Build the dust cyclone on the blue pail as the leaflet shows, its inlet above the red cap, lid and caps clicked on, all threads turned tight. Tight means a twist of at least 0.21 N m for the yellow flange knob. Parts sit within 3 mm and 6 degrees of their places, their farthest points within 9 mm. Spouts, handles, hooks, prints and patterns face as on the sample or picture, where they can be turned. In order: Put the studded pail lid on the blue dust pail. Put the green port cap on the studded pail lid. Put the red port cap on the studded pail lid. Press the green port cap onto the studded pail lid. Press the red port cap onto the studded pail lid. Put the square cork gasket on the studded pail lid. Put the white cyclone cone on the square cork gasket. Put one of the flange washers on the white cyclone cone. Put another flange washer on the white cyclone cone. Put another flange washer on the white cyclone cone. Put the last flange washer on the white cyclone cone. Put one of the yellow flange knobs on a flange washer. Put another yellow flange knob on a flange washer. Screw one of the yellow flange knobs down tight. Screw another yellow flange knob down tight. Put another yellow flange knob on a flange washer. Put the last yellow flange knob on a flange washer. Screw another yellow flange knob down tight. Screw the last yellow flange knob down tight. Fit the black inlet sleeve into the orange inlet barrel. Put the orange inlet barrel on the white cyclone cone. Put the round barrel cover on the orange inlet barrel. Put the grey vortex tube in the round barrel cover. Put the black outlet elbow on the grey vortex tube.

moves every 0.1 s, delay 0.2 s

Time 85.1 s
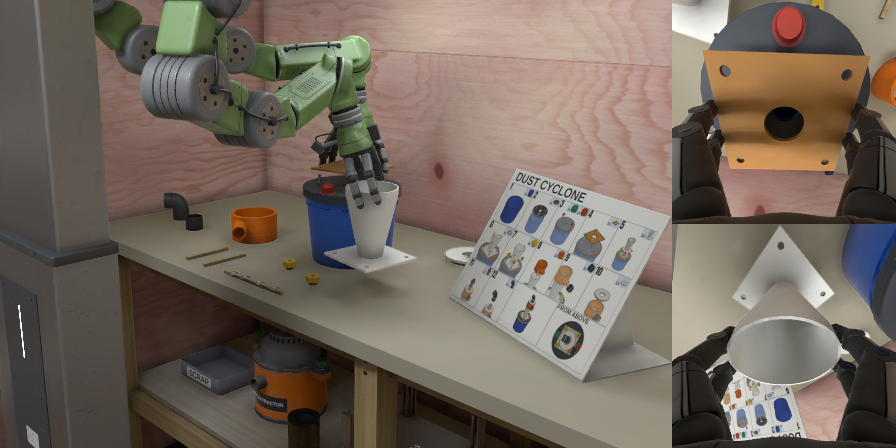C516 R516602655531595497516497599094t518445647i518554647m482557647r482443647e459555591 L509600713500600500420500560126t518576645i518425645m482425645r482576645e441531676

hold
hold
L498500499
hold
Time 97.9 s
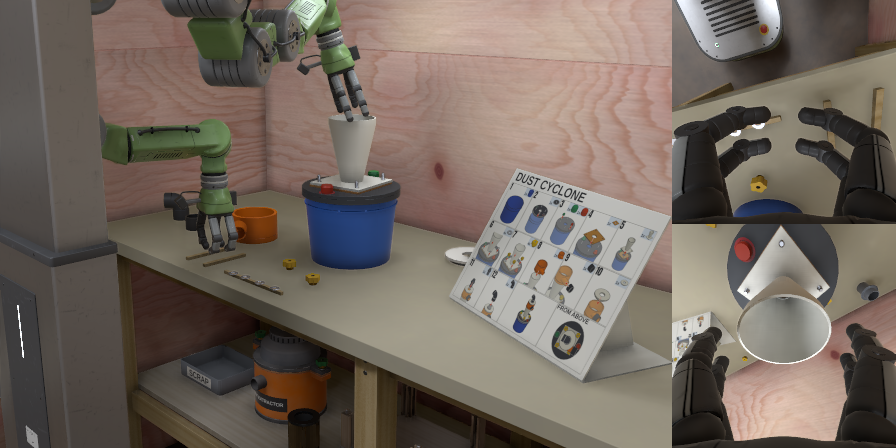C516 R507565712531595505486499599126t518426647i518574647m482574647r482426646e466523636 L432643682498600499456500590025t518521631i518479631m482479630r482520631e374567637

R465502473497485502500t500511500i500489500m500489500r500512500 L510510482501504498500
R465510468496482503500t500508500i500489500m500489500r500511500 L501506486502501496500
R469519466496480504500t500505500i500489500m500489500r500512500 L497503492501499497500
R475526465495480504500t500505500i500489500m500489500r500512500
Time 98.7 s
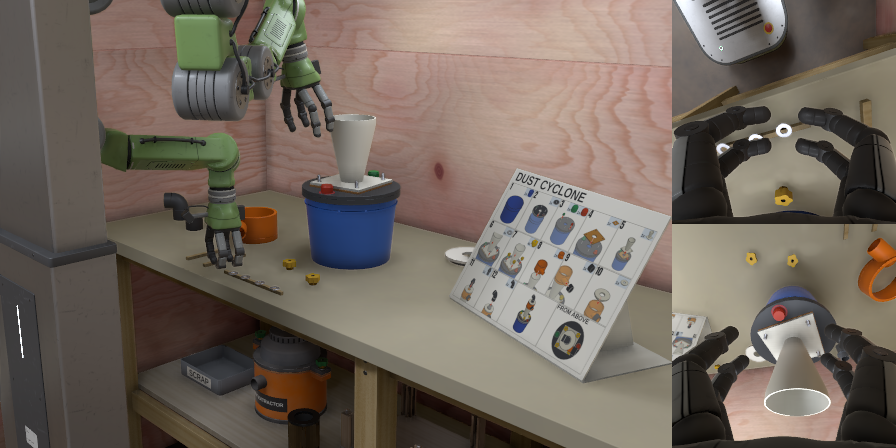C516 R484575691520597510445503583089t518445647i518550647m482549647r482452647e456539614 L437649675500600500461500592025t518521631i518479631m482479630r482520631e372568637

R493538468496486504500t500509496i500488487m500488487r500511489
R494539469496487504500t500509492i500489491m500489491r500510493
R496539470496488504500t500509490i500490496m500490496r500510498
R497540471496490504500t500512488i500494499m500494499r500506500
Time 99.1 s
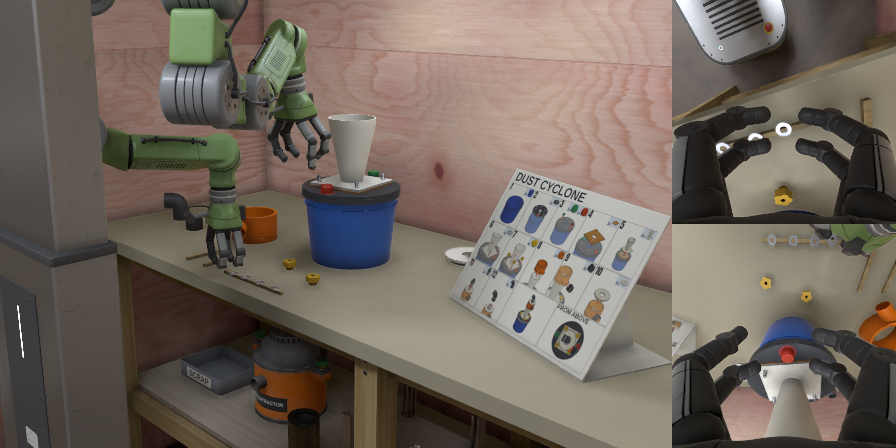C516 R480591678512599507426504567062t518456646i518534635m482533635r482468633e454550601 L437649675500600500460500592025t518521631i518479631m482479630r482520631e372568637

R497541472497491504500t500511491i500495500m500495500r500505500
R497542474498492503500t500509495i500495500m500495500r500503500
R497543476498493503500t500506498
R497543478498494503500t500505500r500502500
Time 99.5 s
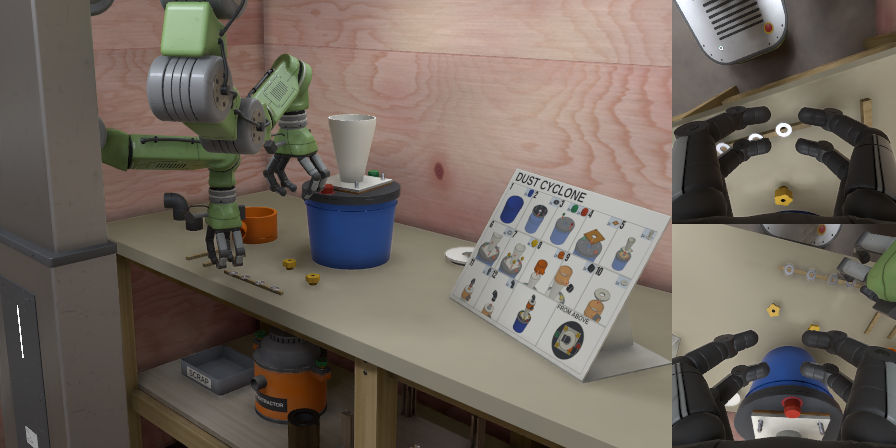C516 R478611664504600503415502553037t518471632i518524631m482524631r482477631e452561588 L437649675500600500460500592025t518521631i518479631m482479630r482520631e372568637

R497543483498496502500t500504500i500499500m500499500r500501500
R499540488499497501500t500504498i500497498m500497498r500503498
R499530492t500502500i500499500m500500499r500501500
R499518496t500501499i500498499m500498499r500502499
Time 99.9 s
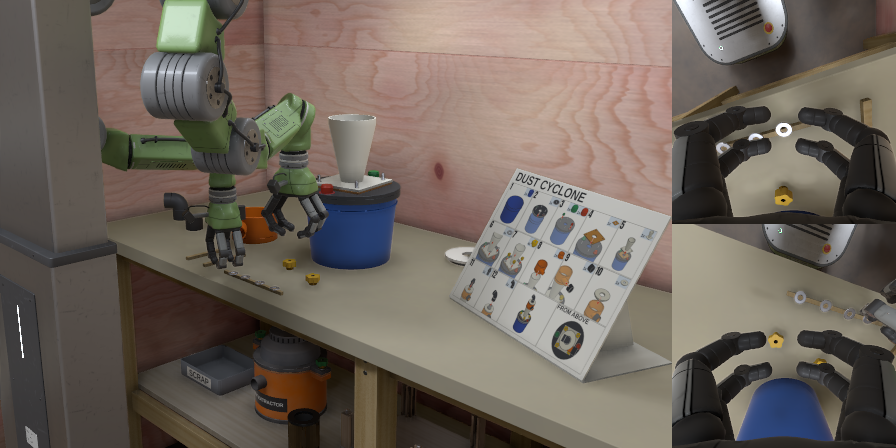C516 R477628656500600501411500546028t518477631i518521631m482520631r482479631e451566583 L437649675500600500460500592025t518521631i518479631m482479630r482520631e372568637

R499508499500500500500t500501501i500501501m500501501r500499501
Rm500501501
hold
hold
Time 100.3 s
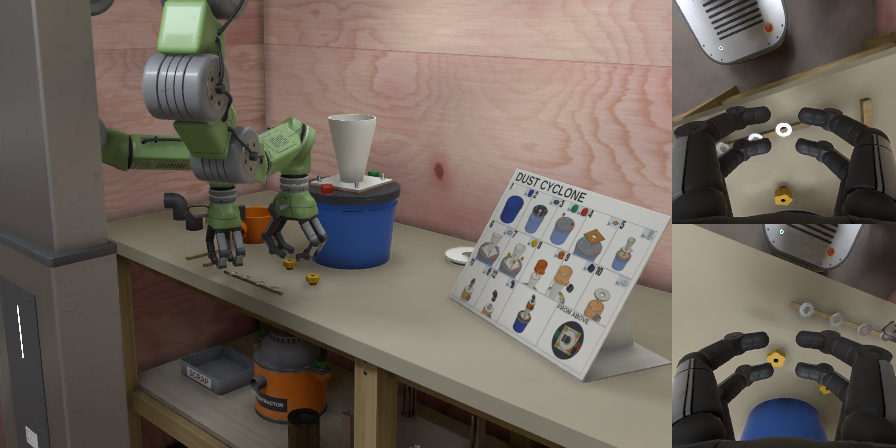C516 R477637654499600500411500545024t518479630i518519630m482519630r482481630e451568582 L437649675500600500460500592025t518521631i518479631m482479630r482520631e372568637

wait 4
R500500500
hold
hold
R499499499
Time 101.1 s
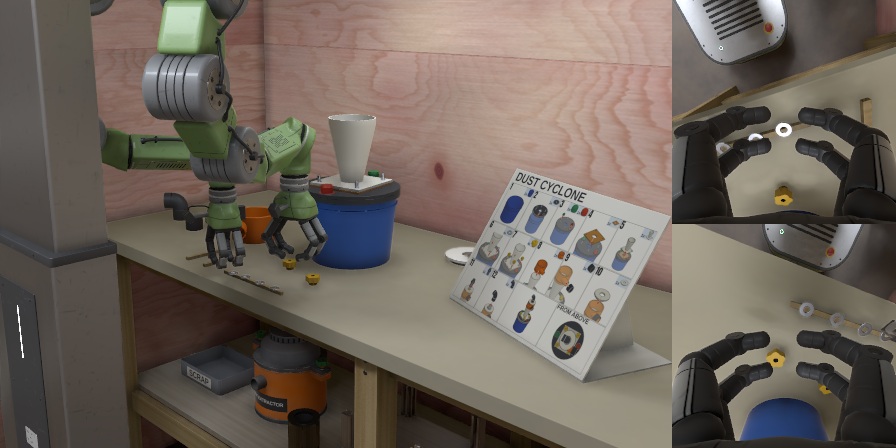C516 R477637655500600500411500545024t518480631i518520631m482520630r482480631e451568582 L437649675500600500460500592025t518521631i518479631m482479630r482520631e372568637

L500501499
L500504499
L499508500
L499511500
L499512499
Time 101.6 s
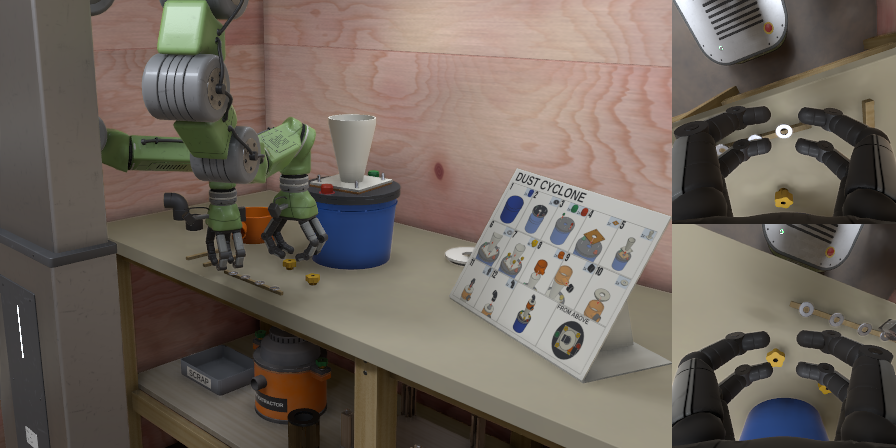C516 R477637655500600500411500545024t518480631i518520631m482520630r482480631e451568582 L437651675500600500461500592025t518521631i518479631m482479630r482520631e373568638

L500509499
L500505499
hold
L499501499
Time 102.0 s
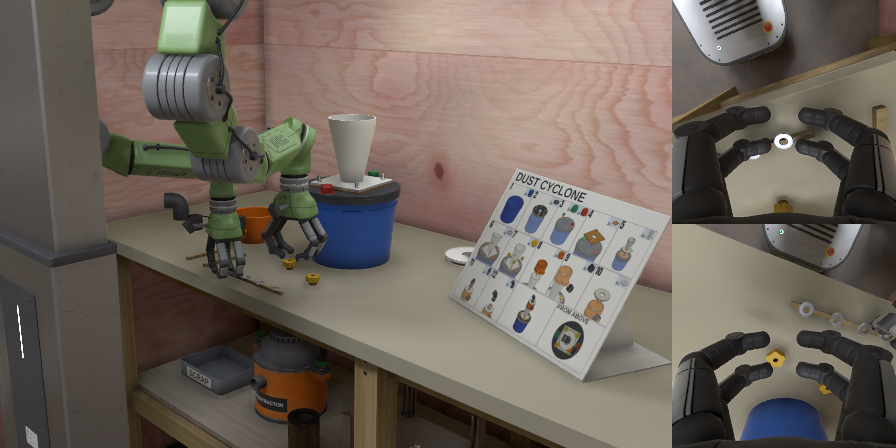C516 R477637655500600500411500545024t518480631i518520631m482520630r482480631e451568582 L437654675500600500461500592025t518521631i518479631m482479630r482520630e373569638

hold
Lt500494500i500505500m500504501r500496501
hold
Li500505500m500504501r500496501
Lt500497500i500504500m500505500r500496500
Lt500499498i500506497m500505498r500495498
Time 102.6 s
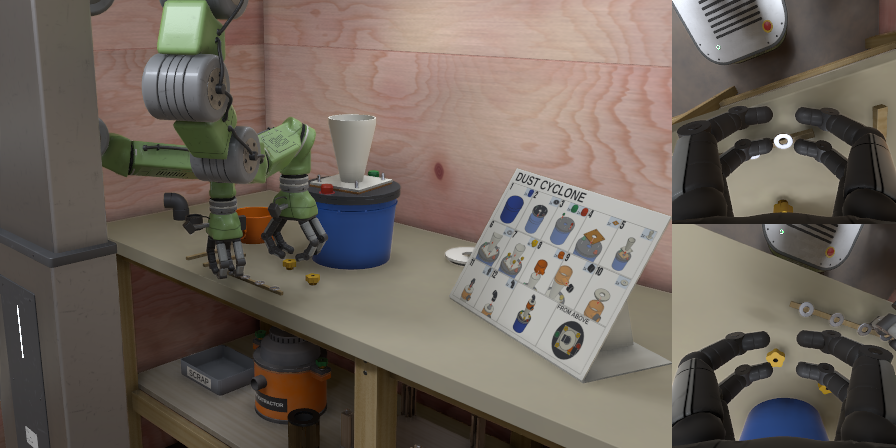C516 R477637655500600500411500545024t518480631i518520631m482520630r482480631e451568582 L437654675500600500461500592016t518516631i518483631m482482630r482517630e373569638

Lt500494495i500512493m500512494r500488494
Lt500494496
Lt500494497i500509495m500513493r500487493
Lt500497499i500504499m500514493r500486493
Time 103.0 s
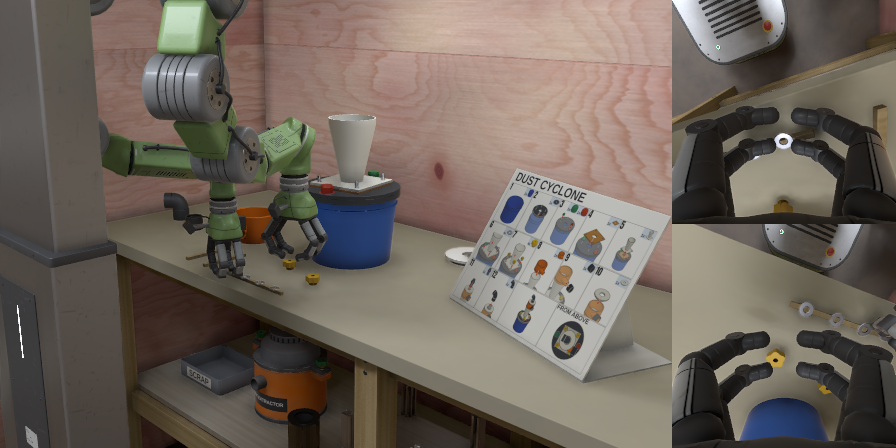C516 R477637655500600500411500545024t518480631i518520631m482520630r482480631e451568582 L437655675500600500461500592003t518511628i518492627m482485630r482515630e373569638

Lt500505504i500491506m500502501r500498501
Lt500505504
Lm500503501r500497501
Lm500503500
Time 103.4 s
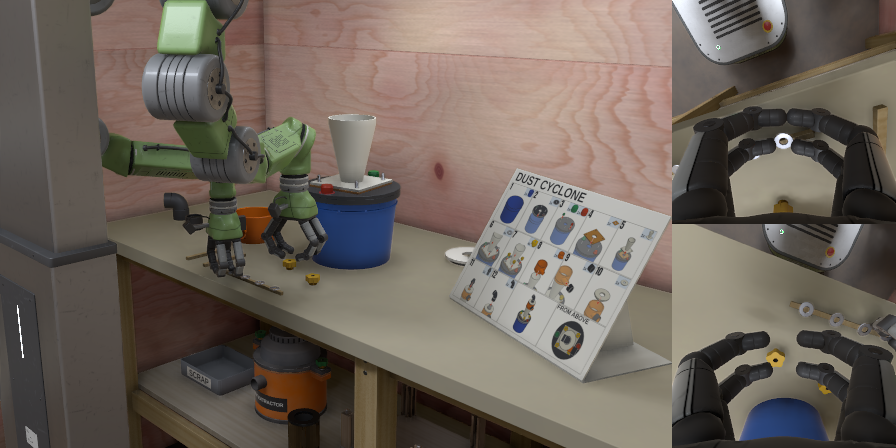C516 R477637655500600500411500545024t518480631i518520631m482520630r482480631e451568582 L437654675500600500461500592002t518511629i518492628m482485631r482515630e373569638

L499499499
L499496499m500504499r500496500
L500490499r500496499
L500483500
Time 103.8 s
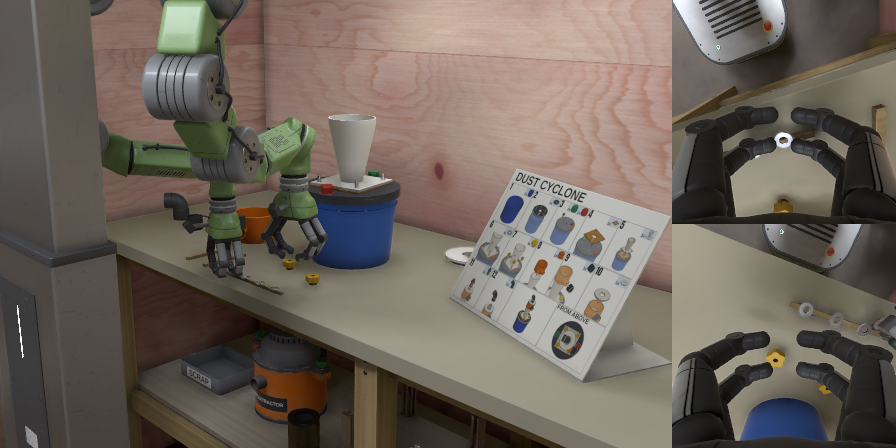C516 R477637655500600500411500545024t518480631i518520631m482520630r482480631e451568582 L437654675500600500460500592011t518514631i518487631m482485632r482515632e373569638

R498498498 L502481502500502500500m500504498r500495498
R496495497 L506483505500503500500m500505498r500495497
R489498494 L511482510500508499500
R481508490 L514477516499514497500
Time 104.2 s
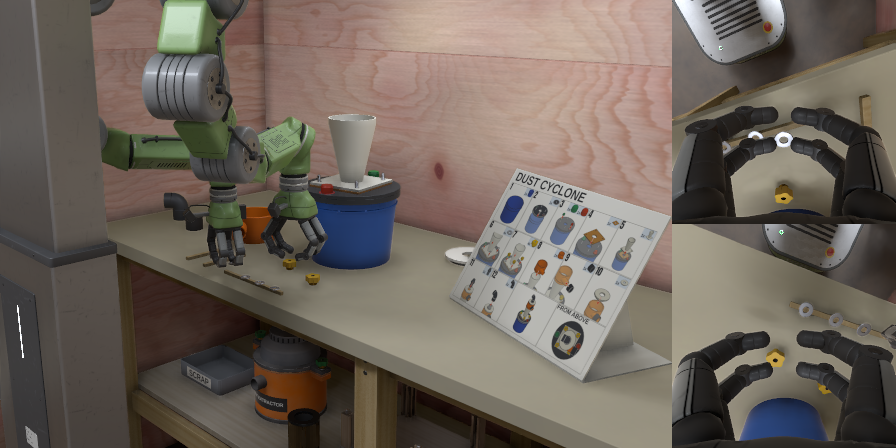C516 R476636654500600500411500545024t518480631i518520631m482520630r482480631e451568581 L438647676500600500463500593011t518514631i518487631m482485632r482515632e373567638

R475518486 L520470520499520496500m500506497r500494496
R474524486 L525465522499525495500
R479523489500500500500 L528463522500527494500
R489518494 L530464522501527493500m500507496
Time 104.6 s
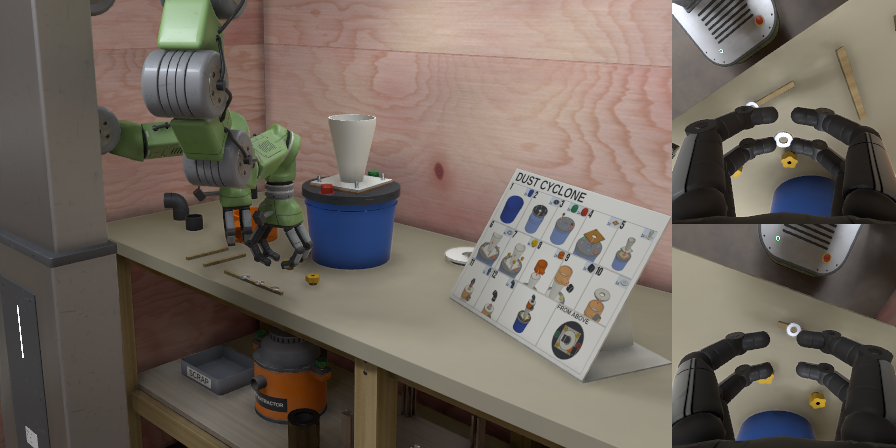C516 R466643649500600500411500545024t518480631i518520631m482520630r482480631e448570575 L447634685506600497491503600011t518514631i518487631m482485632r482515632e380566642

R496511497 L528467521501525494500r500493496
L524472519501521495500
R499501499 L518478514500516495500m500507495
L511485509500510497500m500508495
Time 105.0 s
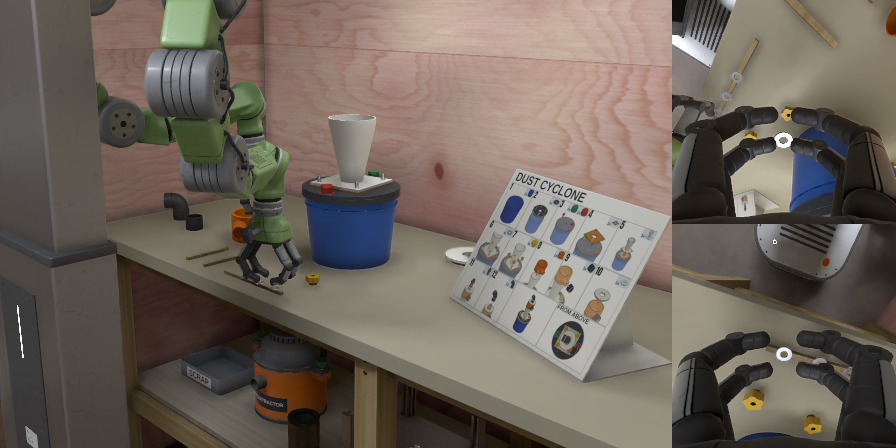C516 R464649648500600500411500545024t518480631i518520631m482520630r482480631e448571574 L459620694513599495528501596011t518514631i518487631m482485632r482515631e390563650

R499499499 L505492504501506498500r500492496
Lr500492495
L499499499m500509495
Lr500491495
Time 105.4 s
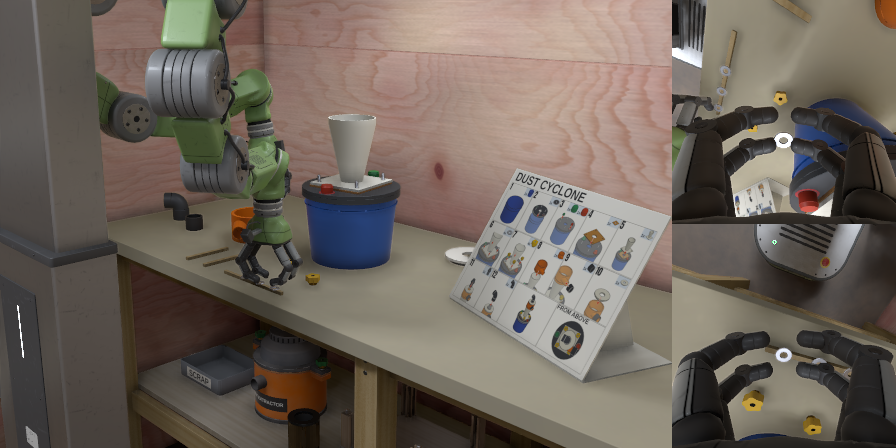C516 R463649648500600500411500545024t518480631i518520631m482520630r482480631e448571574 L463616697516598494538500592011t518514631i518487631m482485631r482515631e393562652

hold
hold
R500503500 Lm500510495r500490495
R500507500 Lm500510494
R500510500
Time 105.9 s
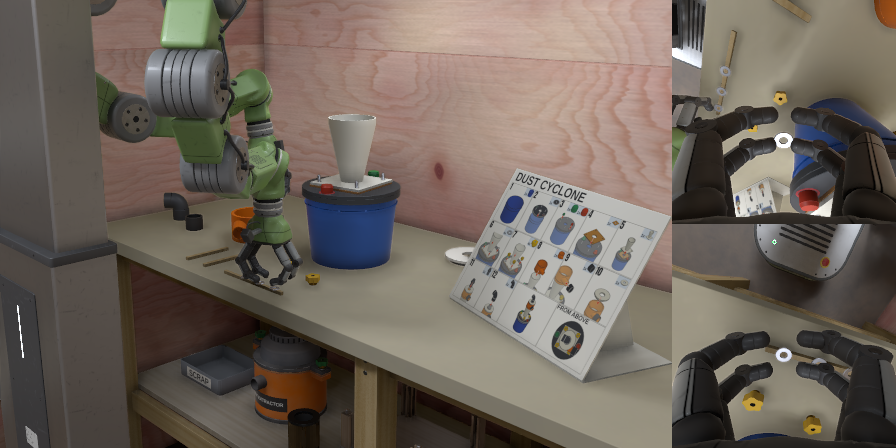C516 R463649648500600500411500545024t518480631i518520631m482520630r482480631e448571574 L463616697516598494538500593011t518514631i518487631m482485631r482515631e393562652

R500512499 Lm500511494
R500510499 Lr500489494
R500507499
hold
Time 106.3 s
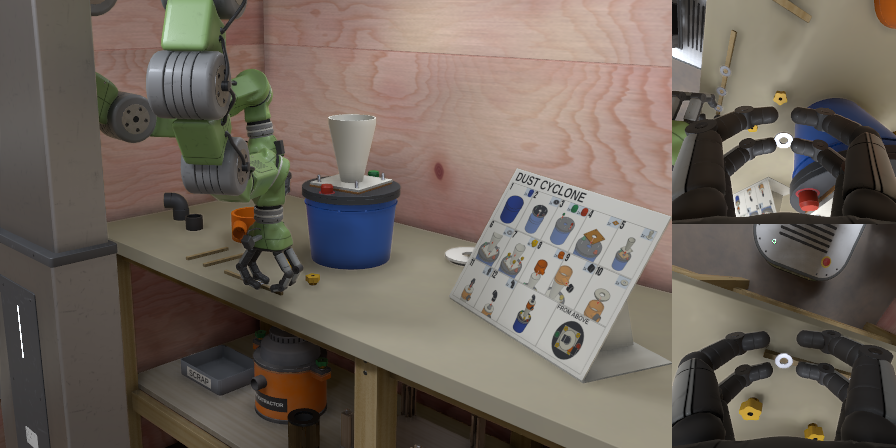C516 R464653648500600500411500545024t518480631i518520631m482520630r482480631e448572575 L463616697516598494538500593011t518514631i518487631m482485631r482515631e393562652

Lm500512494r500488494
R500501499
Rt500503500i500497500m500498501r500502501 Lr500488493
Rt500505500i500495500m500496501r500504501 Lm500512493r500487493
Rt500505500i500495500r500504501 Lm500513493
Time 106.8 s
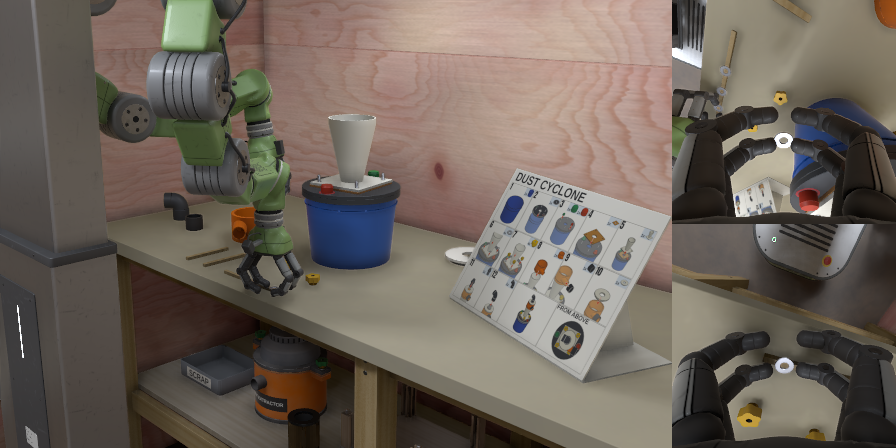C516 R464654648500600500411500545024t518480631i518520631m482520630r482480630e448572575 L463616697516598494538500593011t518514631i518487631m482485631r482515631e393562652

R499501499t500504500i500496500m500495500r500505500
Rt500500499i500498499m500498499r500502499
Rt500504497i500491496m500492496r500508496 Lr500486493
Rt500503498i500493497m500493497r500507497 Lm500514492r500486492
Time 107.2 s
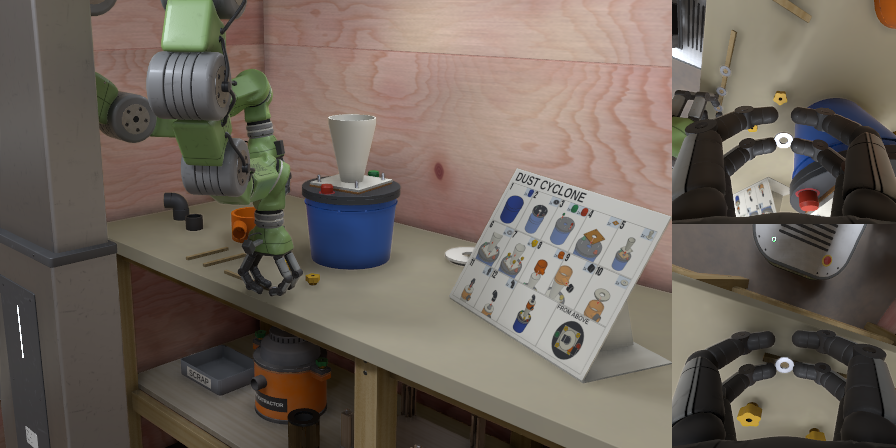C516 R464654648500600500411500545013t518485631i518515631m482516630r482485630e448572575 L463616697516598494538500593011t518514631i518487631m482485631r482515631e393562652

Rt500503498i500494497m500492497r500508497
Rt500502499i500497498m500491496r500509496 Lr500485492
Ri500497498m500490496
Rt500502499m500489495r500510495 Lm500515492
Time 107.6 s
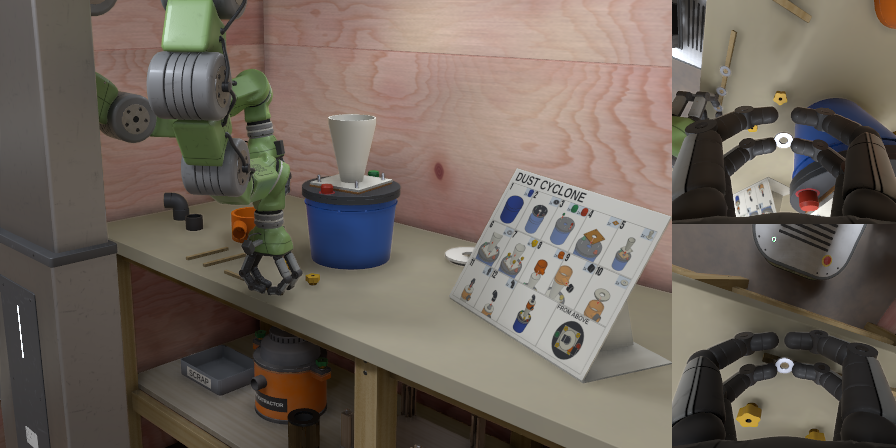C516 R464654648500600500411500545003t518489628i518507627m482516630r482485630e448572575 L463616697516598494538500593011t518514631i518487631m482485631r482515631e393562652

Rt500497503i500507504m500498501r500502501
Rt500497503m500497501 Lr500484491
L500498500m500516491
R500498499r500503501 L501493500
R500493499m500496500r500503500 L504487502
